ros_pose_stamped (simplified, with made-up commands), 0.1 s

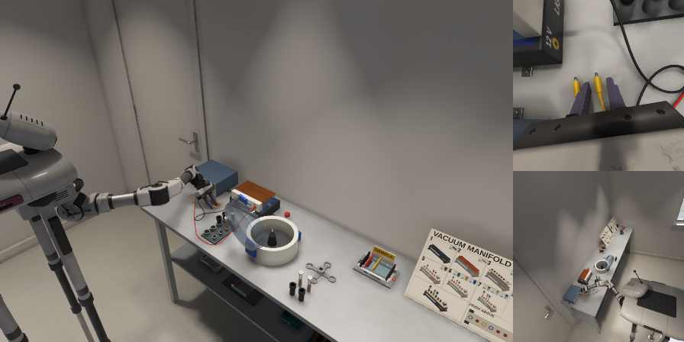R 865 -198 16, 10 -59 -80, -99 -17 0, 29. Base. Camera -134 -1388 1177, 64 56 -52, 65 -76 -1
pose: {position: {x: 0.8647, y: -0.1981, z: 0.0156}, orientation: {x: 0.725, y: -0.611, z: 0.243, w: 0.205}}
gripper: {position: 0.0289}
base: {forward: 0.0000, left: 0.0000, turn_left: 0.000}

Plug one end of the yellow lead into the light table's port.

pose: {position: {x: 0.8649, y: -0.1978, z: 0.0146}, orientation: {x: 0.725, y: -0.611, z: 0.243, w: 0.204}}
gripper: {position: 0.0000}
base: {forward: 0.0001, left: 0.0000, turn_left: 0.000}
